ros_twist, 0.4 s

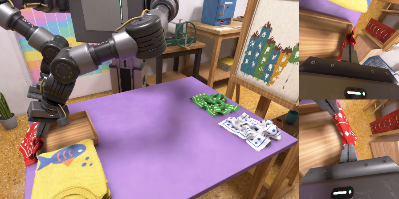R 505 -149 898, 53 -17 -83, 47 -75 46, 2. L 582 -77 900, 20 -47 -86, 66 -58 48, 2. Base. Camera 973 400 1335, -83 -20 -52, -23 97 0

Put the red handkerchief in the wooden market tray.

right_twist: {linear: {x: -0.052, y: 0.058, z: -0.040}, angular: {x: 0.09, y: 0.13, z: 0.06}}
right_gripper: {position: 0.002}
left_twist: {linear: {x: -0.052, y: 0.060, z: -0.039}, angular: {x: 0.09, y: 0.13, z: -0.03}}
left_gripper: {position: 0.001}
cmd_vel: {linear: {x: 0.000, y: 0.000}, angular: {z: 0.000}}
